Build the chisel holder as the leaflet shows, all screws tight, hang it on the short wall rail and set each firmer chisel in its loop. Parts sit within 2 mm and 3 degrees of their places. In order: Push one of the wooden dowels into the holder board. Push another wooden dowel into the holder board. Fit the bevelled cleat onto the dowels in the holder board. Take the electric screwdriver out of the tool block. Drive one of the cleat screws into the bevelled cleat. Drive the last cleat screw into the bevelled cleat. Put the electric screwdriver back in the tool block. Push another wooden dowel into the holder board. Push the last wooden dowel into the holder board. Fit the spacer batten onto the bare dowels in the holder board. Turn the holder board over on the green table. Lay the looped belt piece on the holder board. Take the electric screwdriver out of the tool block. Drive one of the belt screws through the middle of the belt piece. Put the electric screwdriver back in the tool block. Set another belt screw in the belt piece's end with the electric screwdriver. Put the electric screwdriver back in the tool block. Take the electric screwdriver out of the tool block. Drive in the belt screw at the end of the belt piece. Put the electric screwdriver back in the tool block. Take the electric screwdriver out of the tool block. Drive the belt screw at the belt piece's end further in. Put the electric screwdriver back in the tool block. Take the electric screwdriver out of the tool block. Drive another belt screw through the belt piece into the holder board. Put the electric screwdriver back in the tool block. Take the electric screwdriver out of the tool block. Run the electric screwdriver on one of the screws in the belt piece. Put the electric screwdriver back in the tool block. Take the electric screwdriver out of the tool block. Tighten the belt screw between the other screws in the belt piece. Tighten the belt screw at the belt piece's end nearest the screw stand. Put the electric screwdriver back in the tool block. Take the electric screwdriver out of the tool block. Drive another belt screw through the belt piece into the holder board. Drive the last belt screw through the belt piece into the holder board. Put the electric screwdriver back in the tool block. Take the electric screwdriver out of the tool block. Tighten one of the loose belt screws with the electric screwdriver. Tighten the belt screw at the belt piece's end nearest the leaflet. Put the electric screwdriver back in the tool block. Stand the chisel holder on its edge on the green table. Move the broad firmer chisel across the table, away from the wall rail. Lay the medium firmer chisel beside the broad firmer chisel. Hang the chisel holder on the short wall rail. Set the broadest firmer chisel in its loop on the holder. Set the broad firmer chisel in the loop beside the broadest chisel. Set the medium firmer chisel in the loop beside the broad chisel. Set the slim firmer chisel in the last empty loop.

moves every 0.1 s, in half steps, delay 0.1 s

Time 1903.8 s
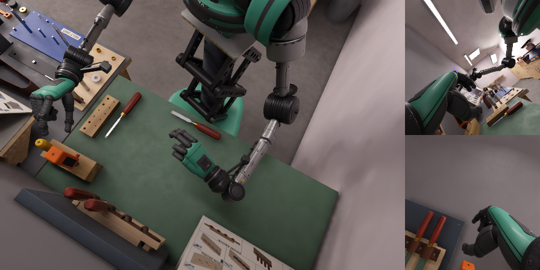C570 R417645305498545411475413457037t515512624i515582625m506544574r490540566l479539560e432665440 L494672307434552554534585459045t515483625i524424625m506424625r490460566l478460559e577674337

L519526525472528498500e517472471
L519524525474528498500e528462466
L521524523474528496500e531458464
L521526525474528496500e526460467
L519524525472528498500e521464472
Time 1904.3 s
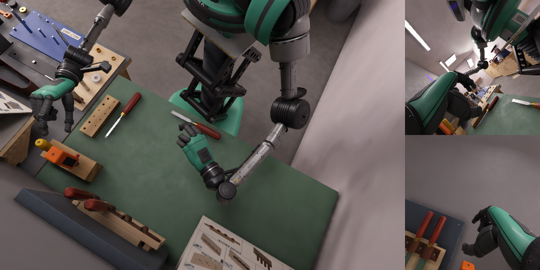C570 R417645305498545411475413457037t515512624i515582625m506544574r490540566l479539560e432665440 L500679313449567554521570432045t515483625i524424625m506424625r490460566l478460560e581666329

L517524524472528498500e516466477
L519524525474528498500e513470480
L519524525474528498500e511476486
L518524527472528498500e512474484
L518524527472528498500e511476486
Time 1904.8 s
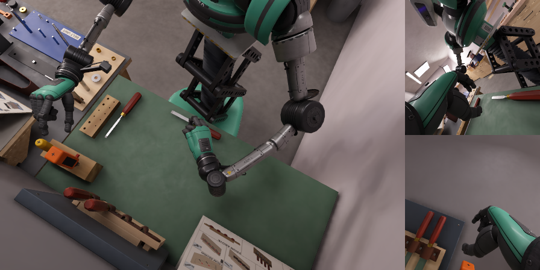C570 R417645305498545411475413457037t515512624i515582625m506544574r490540566l479539560e432665440 L505687320463581546502551414045t515483625i524424625m506424625r490460566l478460559e586658324

L520524527474528496500
L520524527474528496500
L518526527474528498500
L518526527472528498500e510478490
L520526529472528498500e511476488
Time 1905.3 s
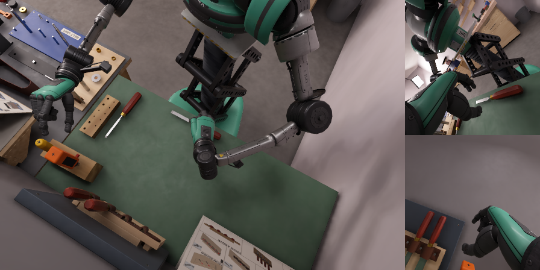C570 R417645305498545411475413457037t515512624i515582625m506544574r490540566l479539560e432665440 L511694326475591533480528406045t515483625i524424625m506424625r490460566l478460560e588654322

L520524529474528498500
L520526529474528498500
L518530527474526496500
L513546522480520497500
L509556516486514499500
